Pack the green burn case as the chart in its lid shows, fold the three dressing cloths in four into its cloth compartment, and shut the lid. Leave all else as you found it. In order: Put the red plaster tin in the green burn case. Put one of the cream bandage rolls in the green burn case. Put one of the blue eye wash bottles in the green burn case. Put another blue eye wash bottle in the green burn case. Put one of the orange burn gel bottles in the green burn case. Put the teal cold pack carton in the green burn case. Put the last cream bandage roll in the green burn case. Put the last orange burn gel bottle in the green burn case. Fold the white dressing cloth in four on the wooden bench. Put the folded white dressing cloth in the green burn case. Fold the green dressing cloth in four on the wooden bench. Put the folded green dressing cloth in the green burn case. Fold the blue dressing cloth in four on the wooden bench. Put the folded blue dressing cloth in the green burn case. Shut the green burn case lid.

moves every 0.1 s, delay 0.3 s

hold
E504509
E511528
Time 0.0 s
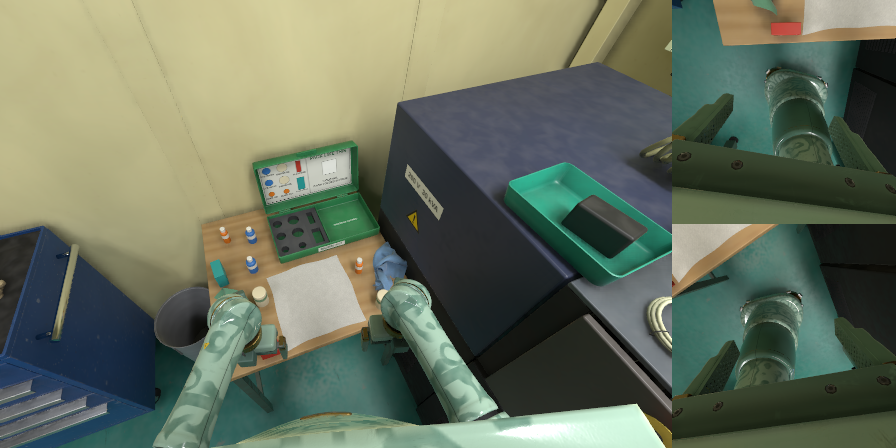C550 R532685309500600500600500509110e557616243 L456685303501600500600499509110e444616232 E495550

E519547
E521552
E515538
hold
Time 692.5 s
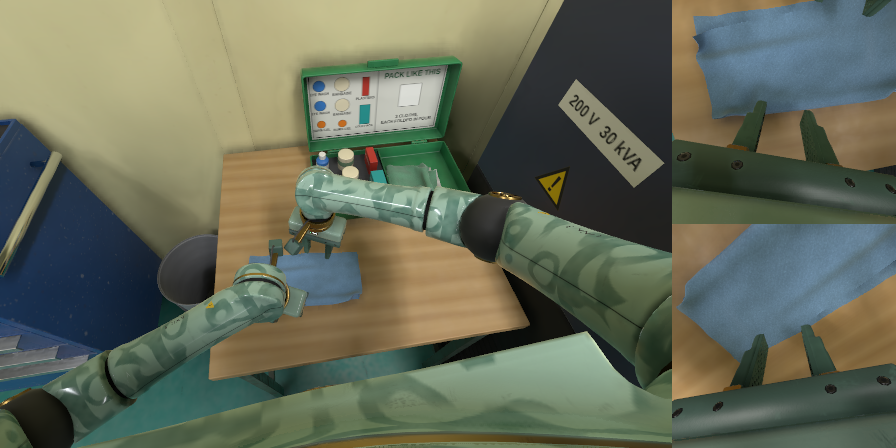C556 R488660337496600496403497524040e550585306 L474660309502594533597505478040e415605247 E489556

R488503506499485498500 L510503502502486497500
R489505505499488499500 L509505502502489498500
R491507503500492499500 L508507502502492499500
R494508501500496500500 L505509502501495499500
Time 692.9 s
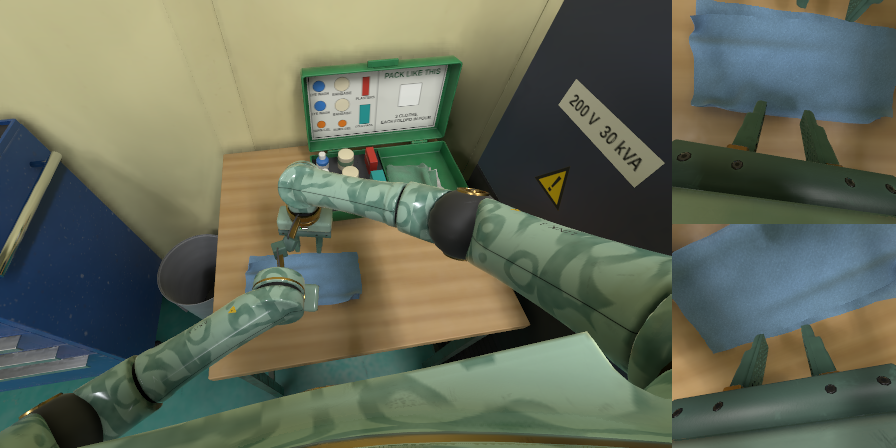C556 R483661339499600494400499503040e542583305 L478661310499594535600502498040e420607247 E489556

R497508499500498500500 L503509501
R498506499 L502506501
R499504499 L501503501
L501502500
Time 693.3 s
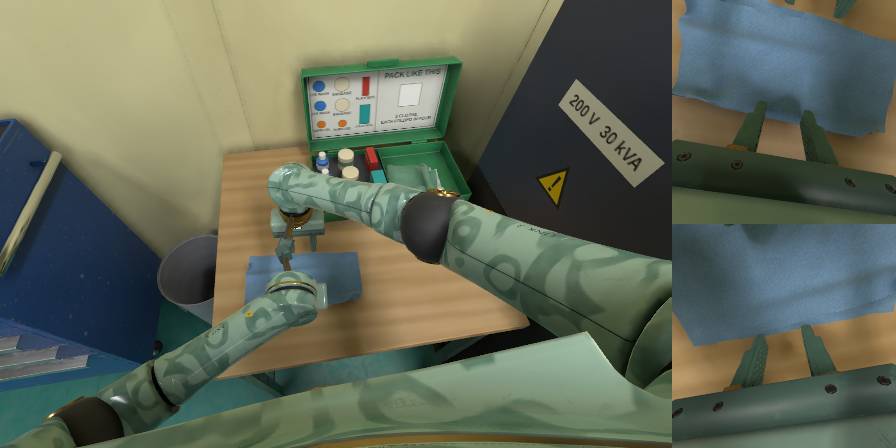C556 R480665340501600492400500493040e530581303 L481665311496593537600501509040e426608246 E489556

hold
R500500500
hold
hold
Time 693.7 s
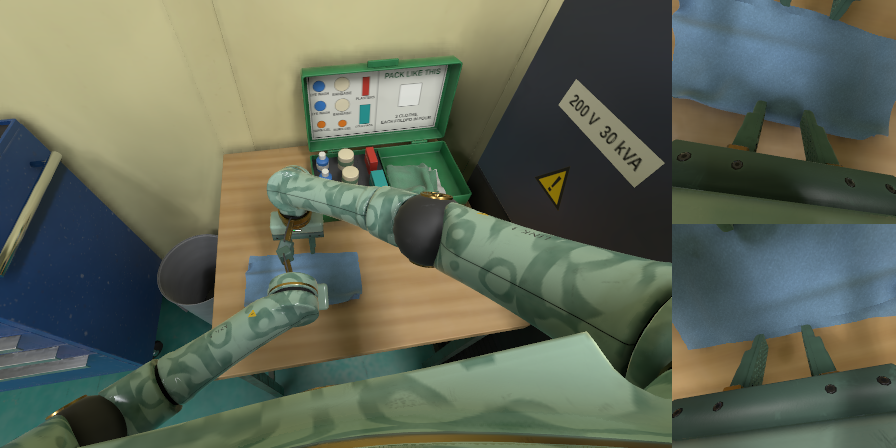C556 R480666340501600493400500492040e529581302 L481666311496593537600501508040e426608247 E489556

R500502500 L500501500
R500504499 L500503499501500500500
R500507499 L500505499
R500509499501499500500 L499506499
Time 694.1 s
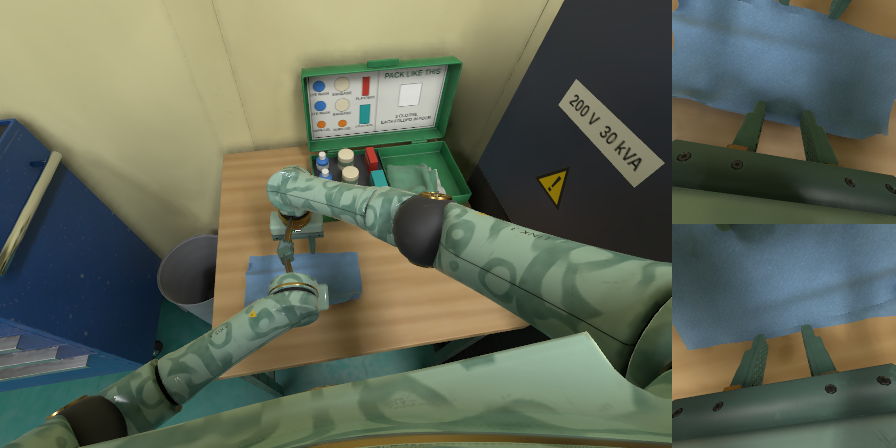C556 R479666340501600493400500492040e529581302 L481666311497593537600500508040e426608247 E489556

R499509499 L499505500
R499508499 L500505499
R499506499 L500504499
R501504500 L500504499
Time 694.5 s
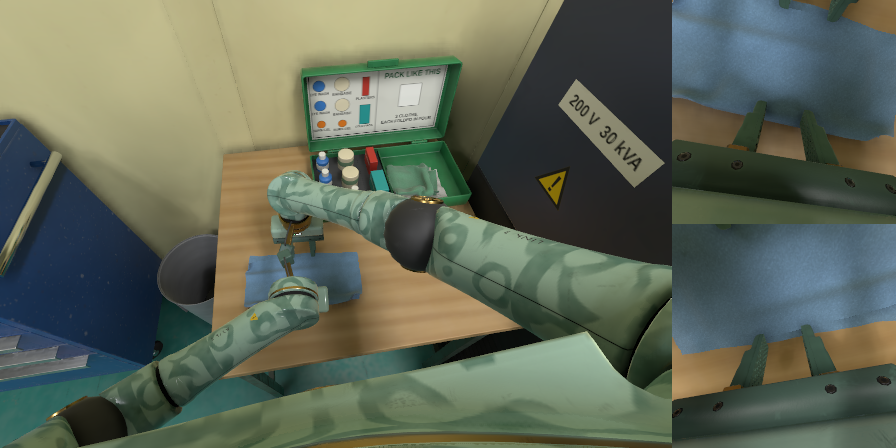C556 R479670340501600493400500492040e526581300 L481668311497593538600500508040e426608246 E489556

R500503500
L500502500
L500502500
hold
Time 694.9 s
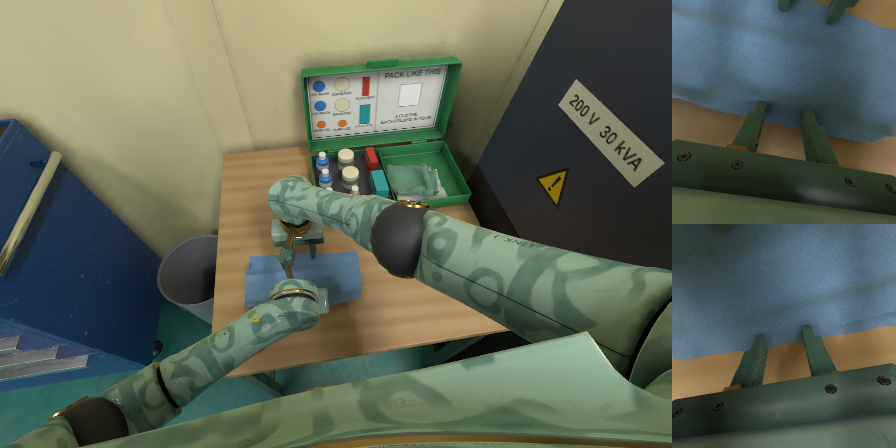C556 R479672340501600493400500491040e520579298 L481670311497593538600500508040e426609246 E489556

hold
R501502500500500500496 L500502500500500500496
hold
hold
L499502500499500500497
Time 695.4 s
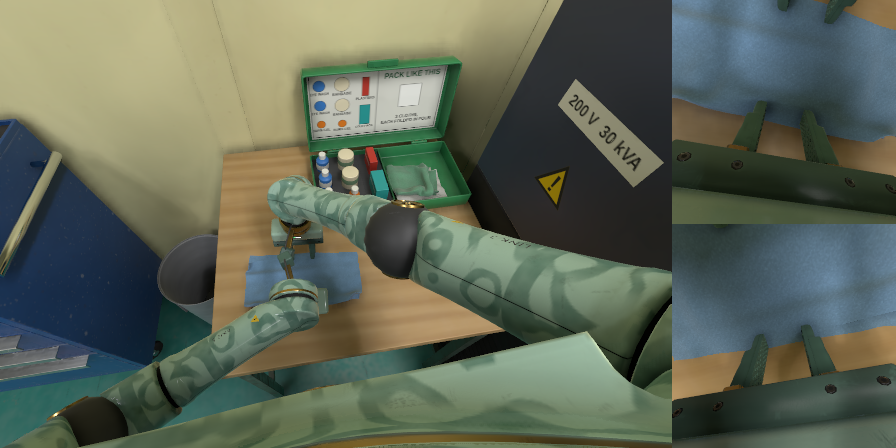C556 R479672340501600494400500491040e519579298 L481670311497593538600500508040e426609246 E489556

L499502500499500500490
hold
L499502500500500501509
R501502499500500500496 L499502500500500501505
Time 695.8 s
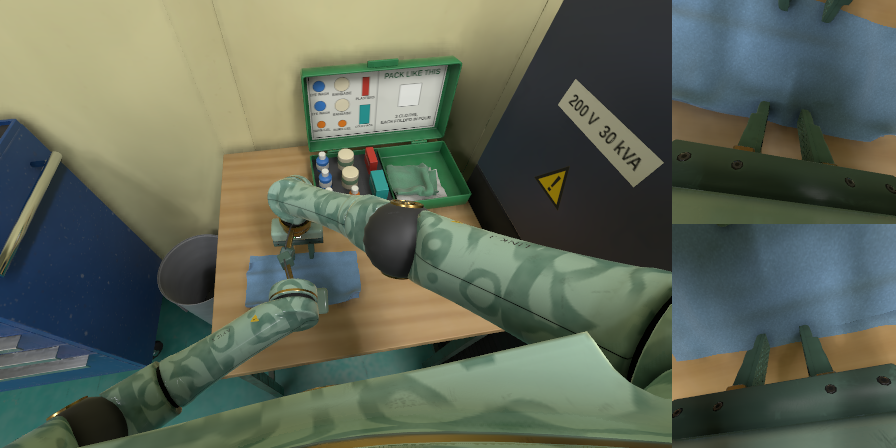C556 R479672340500600494400500491036e519579297 L481670311497593538600499508026e426609247 E489556

Re497499498
R502502499500500499497
hold
hold
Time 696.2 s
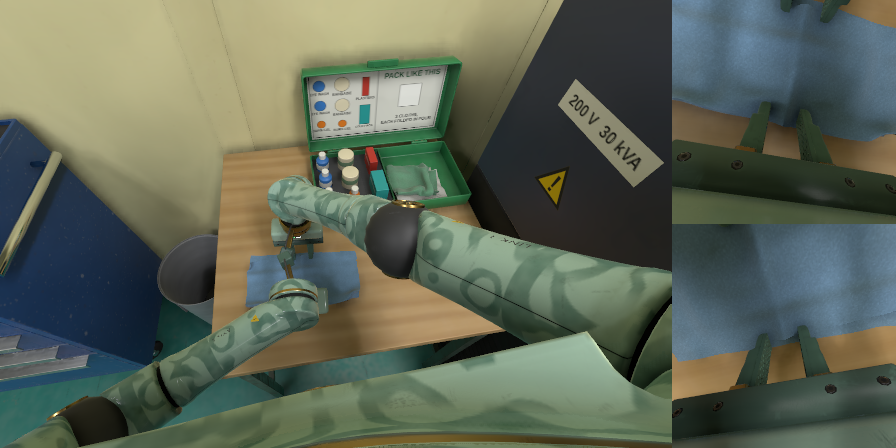C556 R479672340500600494400500491032e520579298 L481670311497593538600500508031e426609246 E489556

hold
R501502499499500500497 L500502499500500500496
Re502502501
hold
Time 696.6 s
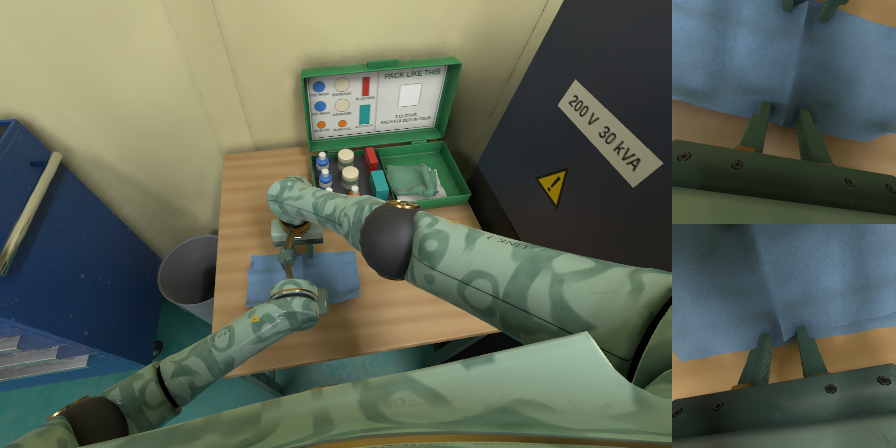C556 R479672340501600494400500491029e518578297 L481670311497593538600500508031e426609246 E489556

L499502500499500500497
hold
hold
L499502500500500501500
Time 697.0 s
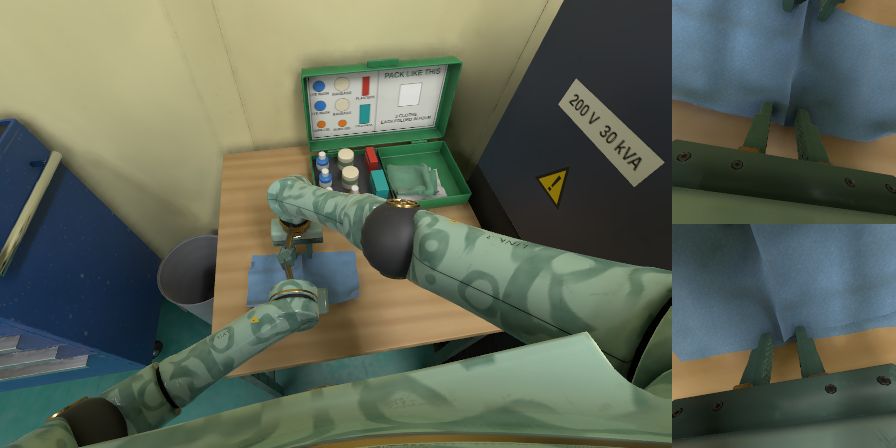C556 R479672340501600493400500491027e518578297 L481670311497592538600500508025e426609246 E489556

R502502499500500500496 L499502500500500501497
Re501501499 L499502500500500500508
hold
hold
hold
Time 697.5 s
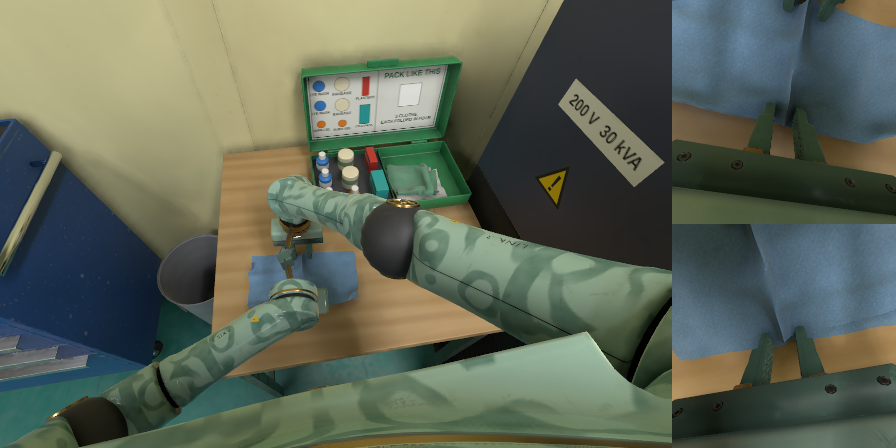C556 R479672340500600493400500491023e519578297 L481670311497592538600500508022e426609246 E489556

R501502499500500500496 L499502500500500501496
hold
R501502499500500500497
L500502499499500500497
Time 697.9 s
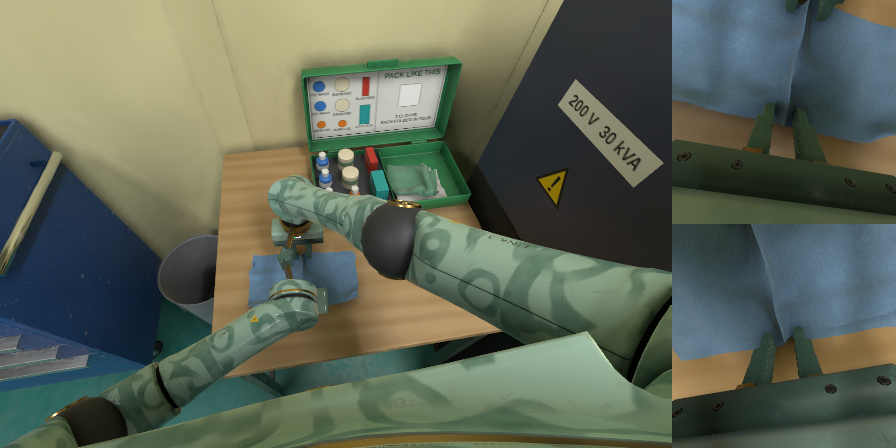C556 R479672340500600494400500491023e518578297 L481670311498592538600499508022e426609246 E489556

hold
hold
hold
R501502499500500500497 L499502500500500500497
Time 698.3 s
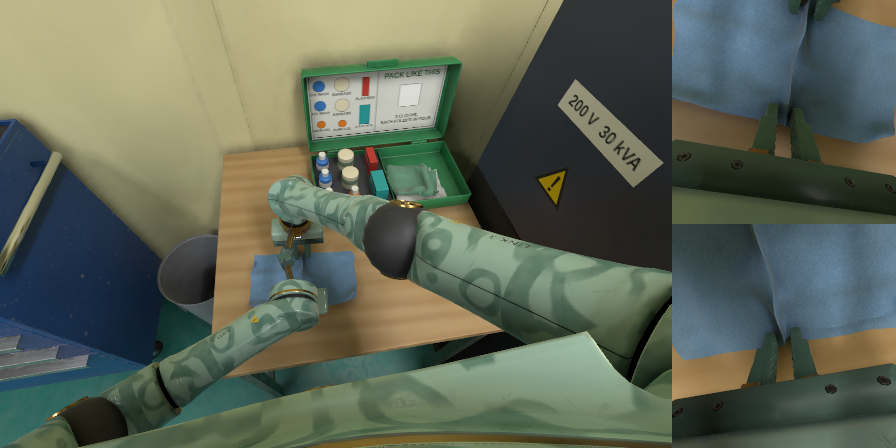C556 R479672340500600494400500491016e519579297 L481670311497592538600500508016e426609246 E489556

L499502500500500500508
hold
hold
hold
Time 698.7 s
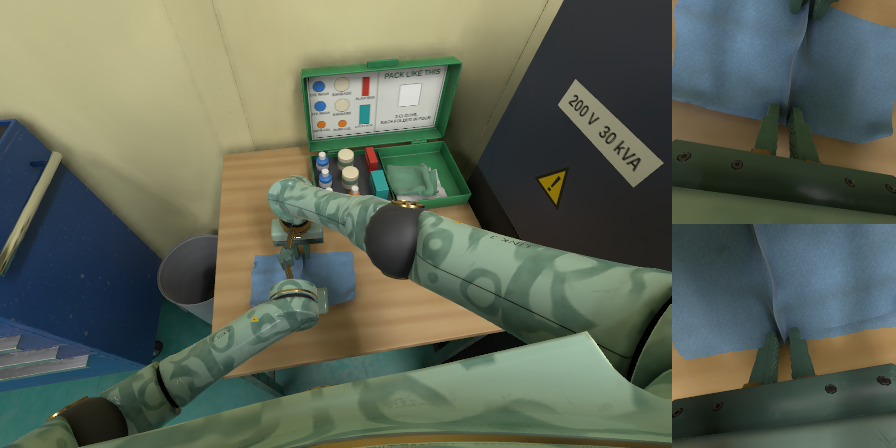C556 R479672340500600494400500491014e519579297 L481670311497592538600500508013e426609246 E489556

hold
R501501499499500500497 L500501499499500501497
hold
R501500499 L500500500500500500497
R501500499500501499497
L499500500500500500497
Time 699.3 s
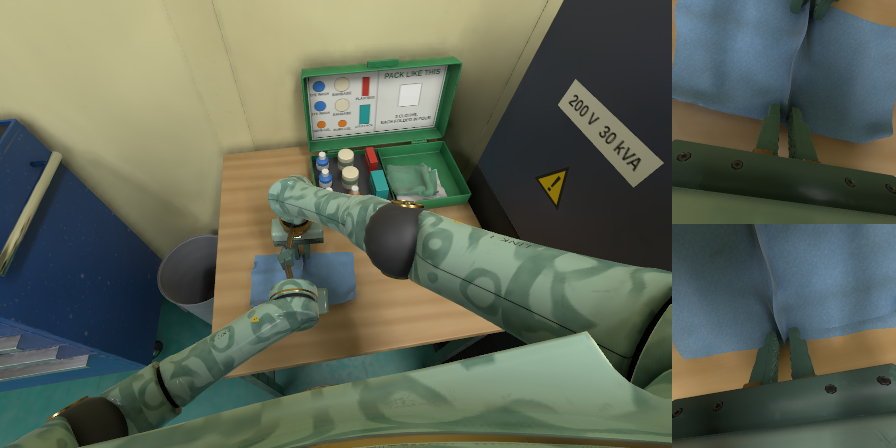C556 R479672340500600493400500491011e519579297 L481670311497593538600500508011e426609246 E489556

R500500500500500500497
hold
hold
hold
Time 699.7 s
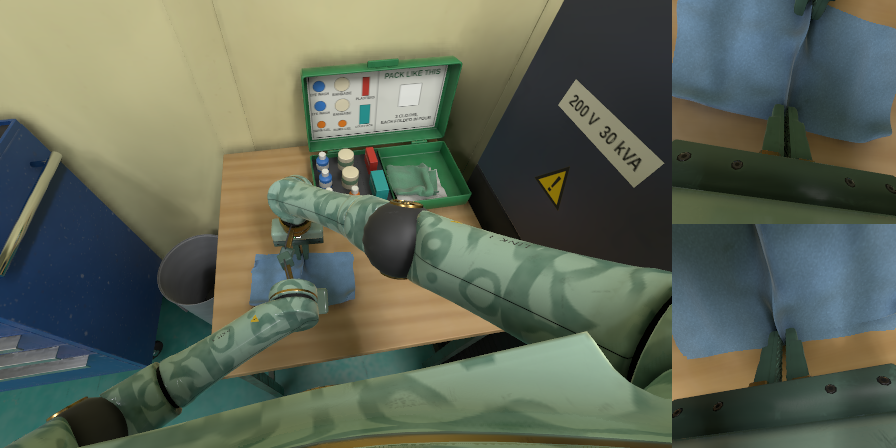C556 R479672340501600493400500492002e519579297 L481670311497593538600500508003e426609246 E489556

R500499499 L500499500500500500508
R500497499 L500496500
R501493500 L501493500
R501489500 L501490500
R501486500 L500487500
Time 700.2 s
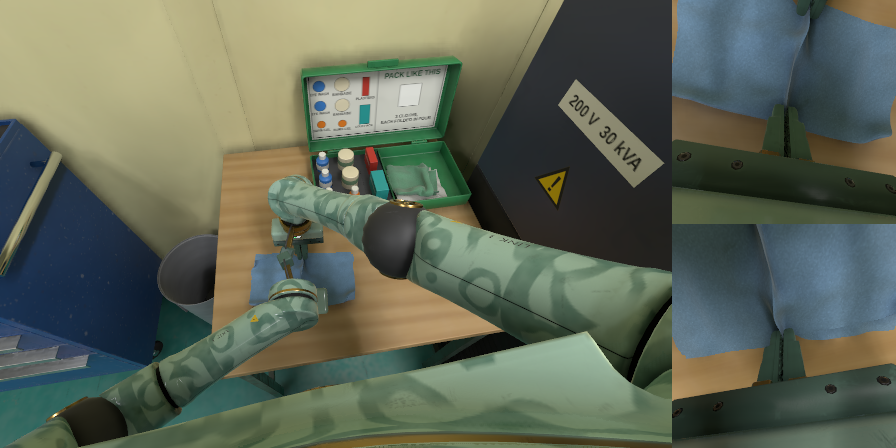C556 R479672340501600493400500492002e521580298 L481670311497593538600500508004e426609246 E489556

R501485499500501500500 L499485500500501500500e496499502
R501485499 L500484500e497499503
R501485500 L501485500e499499502
R500484500 L500485499
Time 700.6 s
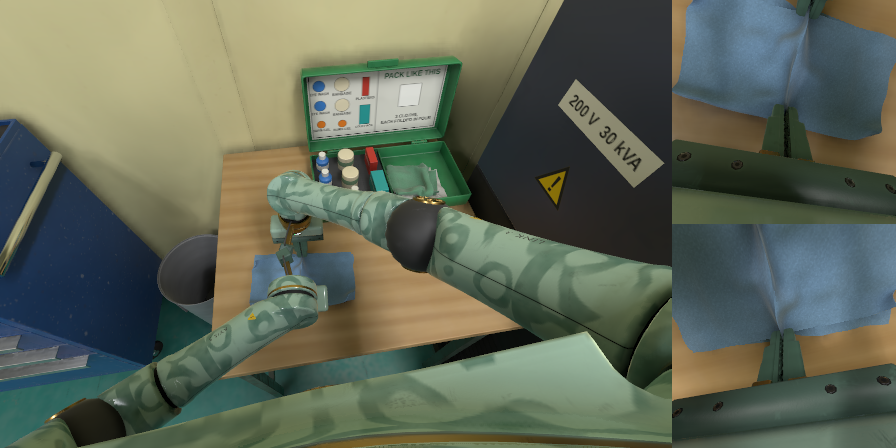C556 R479667340501600493400500492002e530581302 L481665311497593538600500508004e425608246 E489556

R500483499500501500500e511495508 L500484500
R501482499 L500482500500501501500
R501481499 L500481500
R501479500 L500480500500501500500
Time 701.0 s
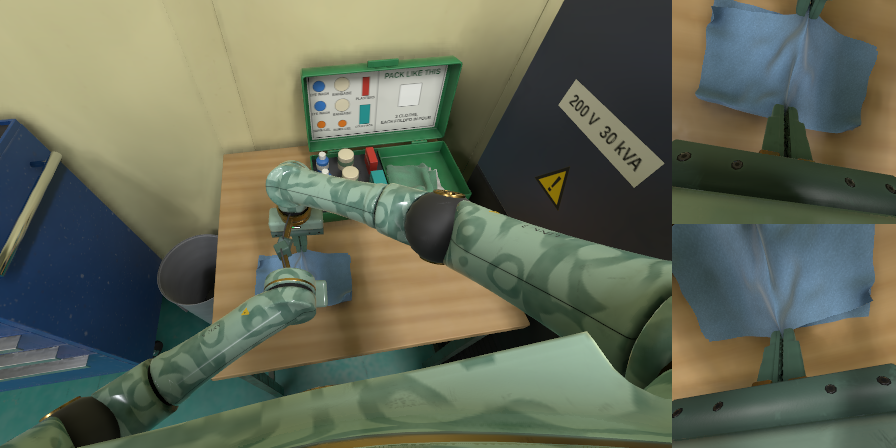C556 R479661340500600493400500493002e534581303 L481660311498593538600500507004e425608246 E489556

R501478500500501500500 L500479500
R500478499 L500478500500501500500
R501478500 L500478500
R501478500 L500478500e503500503
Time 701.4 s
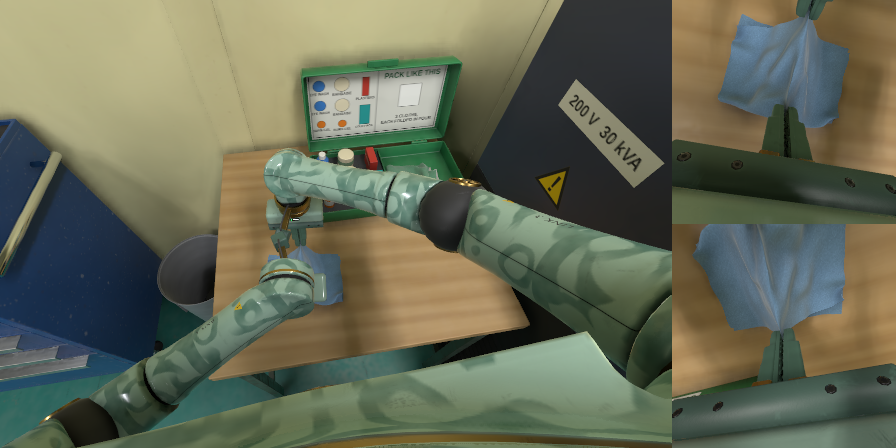C556 R480653340500600494400500494002e539579307 L481652311498593538600500506004e425608246 E489556

R501478499500501499500 L500478500500501500500
R501478499 L499478500
R500478499 L499478500
R500480499499501500500 L500480499
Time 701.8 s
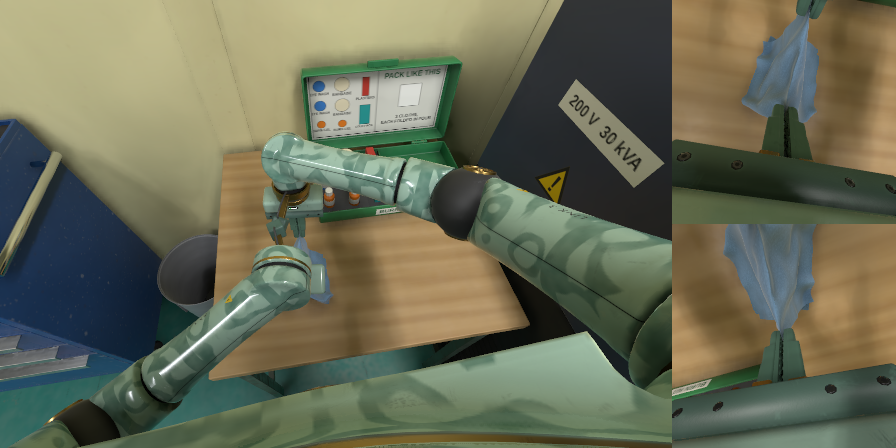C556 R480644340500600494400499495002e542577310 L481643311499593538600500505004e427609246 E489556

R501483500 L500483499
R501488500 L500489500500501501500
R500492500 L500493500
R500495500 L500496500
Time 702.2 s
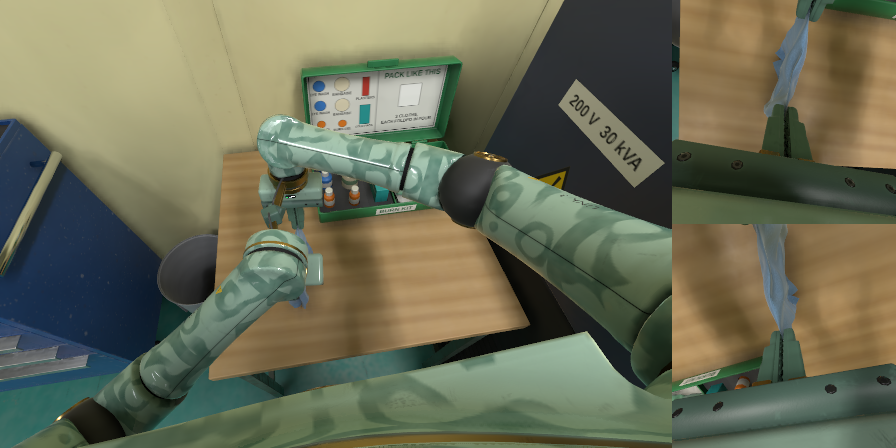C556 R480634340500600493400500496002e545573313 L481633311499593538600499504004e430609246 E489556

hold
hold
hold
hold
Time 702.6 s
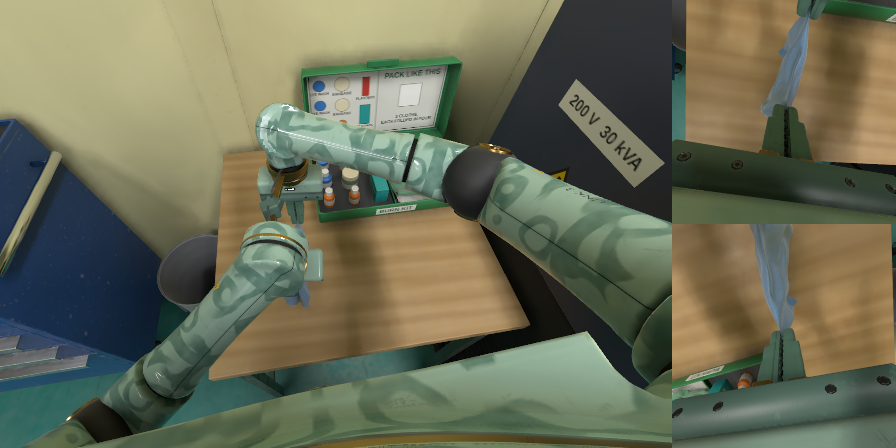C556 R480631340500600493400500497002e545572313 L481630311499593538600500503004e432609247 E489556

hold
hold
hold
hold
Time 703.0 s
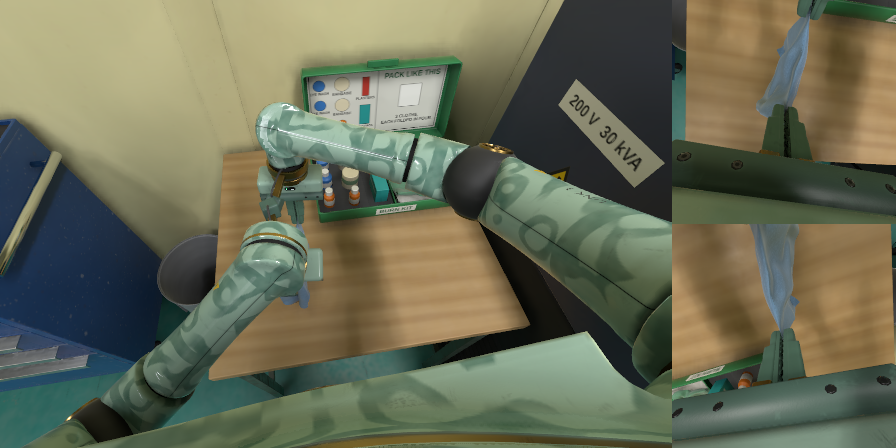C556 R480631340500600493400500497002e545572313 L481630311499593538600500503004e432609247 E489556

hold
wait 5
Le496498504
Le490495509
L501499500e486492513
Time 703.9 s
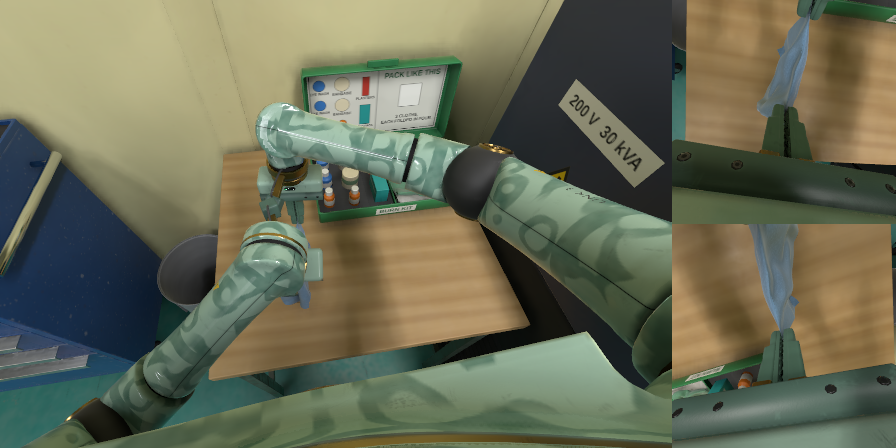C556 R480631340500600493400500496002e545572313 L481630311499593538600500503004e432609247 E489556

R501500500 L502499500e489493513
R504499499 L504499499e497497508
R509498499 L509498499e507500504
R515496499 L515496499500499499500e515501503
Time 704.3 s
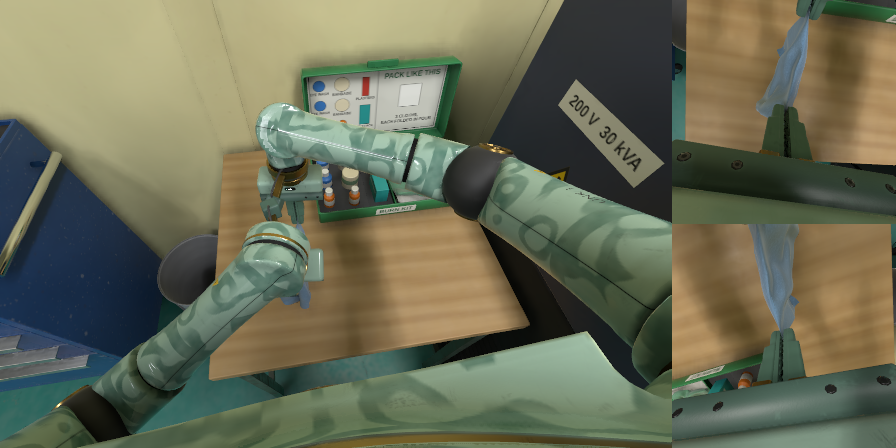C556 R480631340500600493400500496002e545572313 L481630311498592538600500503004e427607251 E489556

R521496499500499500500 L521496499e521501503
R525496498500498500500 L525496498500498500500e525500503
R526496498500498500500 L527495498e527499504
R527496498 L527496498e526499504
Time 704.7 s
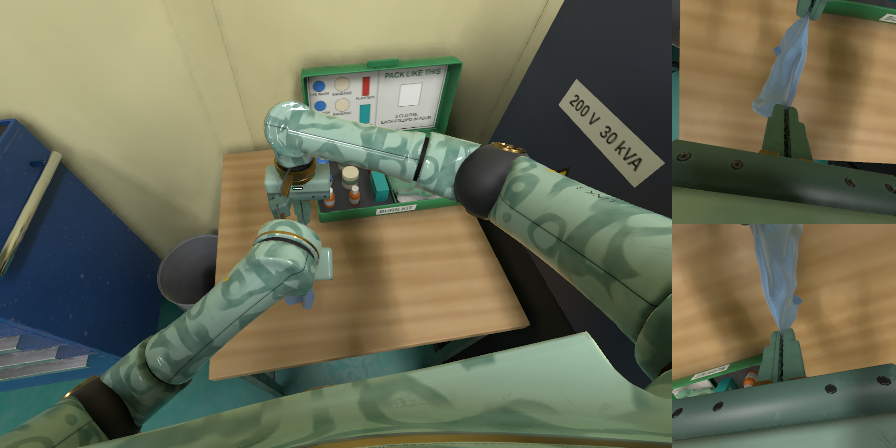C556 R485630339500600493400500496002e549572314 L485629311499593538600500504004e430607252 E489556

R527498498 L527497498500499500500e524498504
R527501499500499500500 L527500499
R527504499 L528502499
R527505498 L528504498
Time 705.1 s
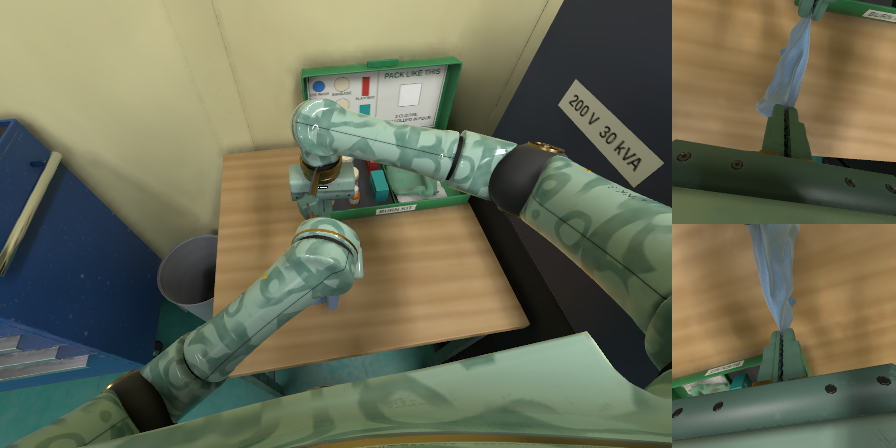C556 R495629339500600494400500494002e560572314 L496628310498593537600500505004e441607254 E489556

R526506499 L526505498e515494508
R524507499 L525506499e509492514
R520508499 L521507499e505491516
R514508499499500499500 L516508499e503492513
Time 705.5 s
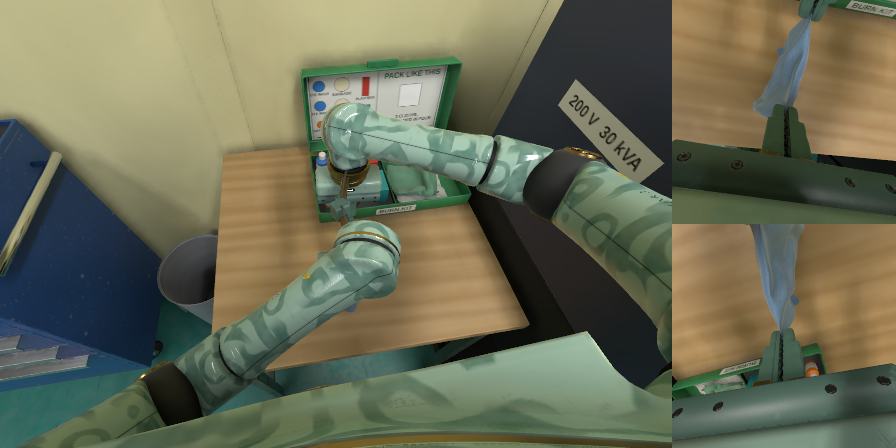C556 R507630338500600494400499493002e571573313 L508629310497593537600500506004e450605256 E489556

R508509499 L510509499500500499500e500494509
R503510499 L504510499e497497505
R500511499 L500511499
R498511499 L498511500
